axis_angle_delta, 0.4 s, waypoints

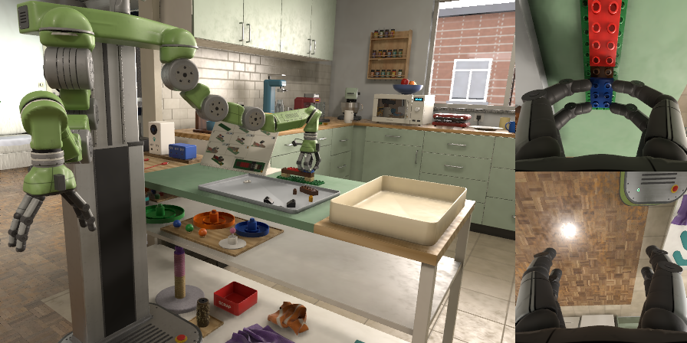R 352 -395 96, 0 0 -100, 0 100 0, 126, tips 18 -74 147, 18 74 147, -18 74 147, -18 -74 147. L 314 747 49, -1 0 -100, -2 100 0, 26, tips 18 21 130, 18 -20 130, -18 -21 130, -18 21 130. Base. Camera 1162 -743 407, -59 78 -21, 79 61 3

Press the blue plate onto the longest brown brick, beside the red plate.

right position: 0.0 0.0 0.0
left position: -0.1 -0.2 -1.8; rotation: -0.41 0.66 -0.63 0.8; gripper: 1.1; thumb: 0.0 -0.9 -0.4; index: 0.0 1.3 -0.6; middle: 0.0 1.3 -0.6; ring: 0.0 -1.3 -0.6
base: 0.0 0.0 0.0
